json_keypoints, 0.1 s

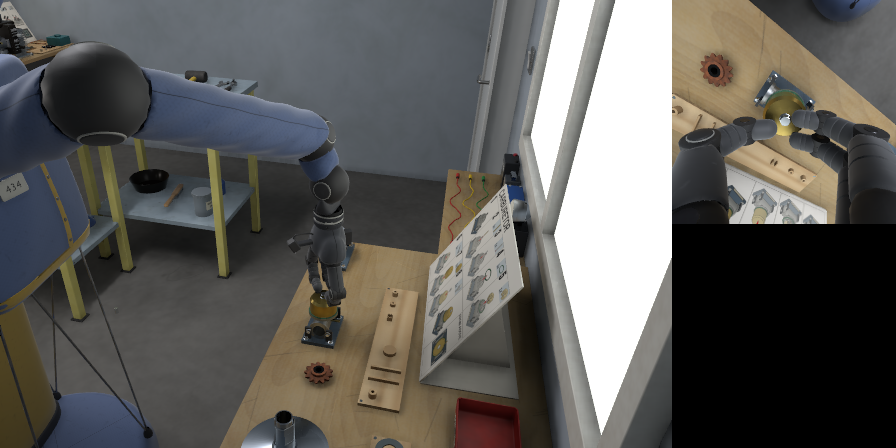R 812 -30 101, 0 0 -100, -45 89 0, 15, tips 0 -20 159, 15 18 160, -15 18 160. Base. Camera 943 -959 810, -11 86 -50, 99 14 2
{"arm": {"points": [811.5, -30.8, 220.9, 819.5, -46.0, 100.8, 803.8, -14.8, 100.9], "thumb": [0.0, -19.6, 158.6], "index": [15.2, 18.0, 159.5], "middle": [-15.2, 17.6, 160.0]}, "base": [0.0, 0.0, 0.000]}

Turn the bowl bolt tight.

{"arm": {"points": [810.6, -28.5, 220.5, 821.0, -42.2, 100.4, 800.1, -13.7, 100.5], "thumb": [0.0, -20.1, 158.4], "index": [15.2, 17.9, 159.6], "middle": [-15.2, 17.9, 160.1]}}
